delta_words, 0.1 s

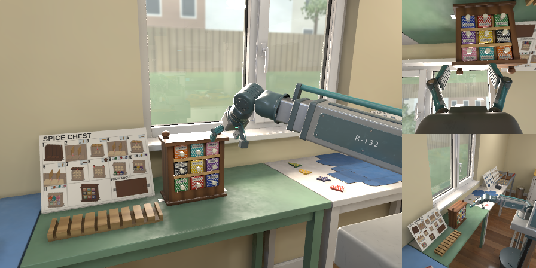R 81 236 958, -25 67 70, -94 0 -34, 80. Base. Camera 1318, 0 23 97, 100 0 0

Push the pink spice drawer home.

done
